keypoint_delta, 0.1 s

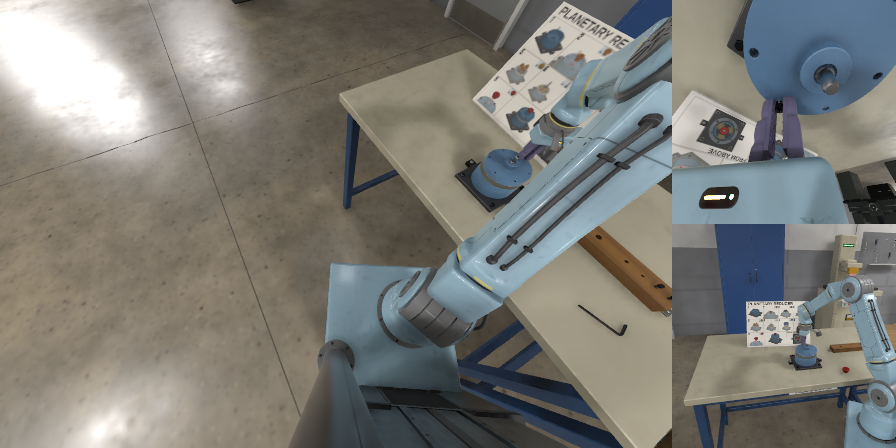R 514 468 435, 0 100 1, -99 0 16, 9. Camera 1428, 0 90 43, 100 0 0

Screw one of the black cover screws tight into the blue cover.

R502503502486500493510500508
